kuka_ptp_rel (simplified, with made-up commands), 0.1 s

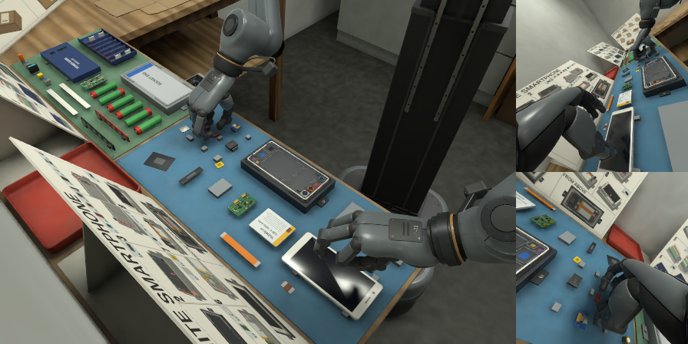R joints -21 61 -29 113 -3 -46 80, 407 -376 8, 0 0 -100, 93 -36 0, 7, tips 17 30 108, 25 63 109, 6 44 75, -13 40 67. L joints 85 30 -123 61 -146 -32 -119, 596 -2 74, 10 -33 -94, -25 91 -34, 60, tips 17 -8 124, 27 -84 125, 6 -85 124, -13 -41 67. Torso joints 753. Camera 934 34 604, -58 -33 -74, -49 87 -1

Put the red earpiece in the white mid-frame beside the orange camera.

R: PTP_REL {A1 0.04, A2 -0.16, A3 -0.06, A4 -0.41, A5 -0.13, A6 0.31, A7 0.01}
R: GRIP(6.9)
L: GRIP(60.4)
